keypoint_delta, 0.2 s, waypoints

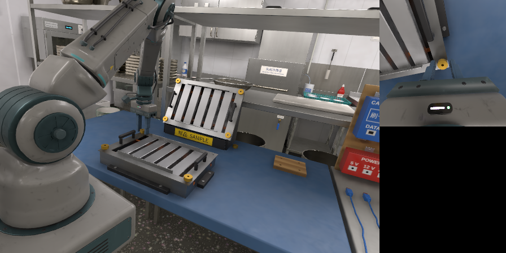R -168 337 874, 0 100 0, -82 0 58, 36. Base. Camera 1221, 3 32 95, 99 -11 0

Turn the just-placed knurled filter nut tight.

R500500499501499503498499499 B500500500
